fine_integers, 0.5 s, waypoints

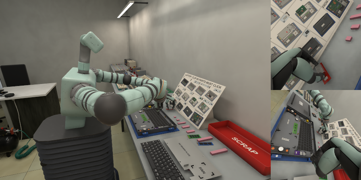R 451 -248 161, 0 0 -100, 58 82 0, 0, tips 17 37 67, 15 40 105, 5 36 63. L 676 51 25, 1 0 -100, -96 29 0, 13, tips 12 -21 104, 12 -56 105, 5 -36 56. Base. Camera 172 -907 534, 22 92 -32, 97 -24 -3
45130,-24848,16150,-9477,-29940,14,0,1746,3687,6743,1464,4004,10459,505,3634,6273,67606,5138,2516,-18630,25204,3,1287,1214,-2085,10449,1248,-5620,10498,548,-3644,5612,0,0,0

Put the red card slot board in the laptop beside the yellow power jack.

45085,-24840,16166,-9477,-29946,12,0,1823,3743,6752,1486,4058,10462,503,3632,6262,58277,8567,7342,-20244,23619,-480,15,1341,-3420,10133,1508,-4277,10138,551,-3749,5284,-3,-23,-1
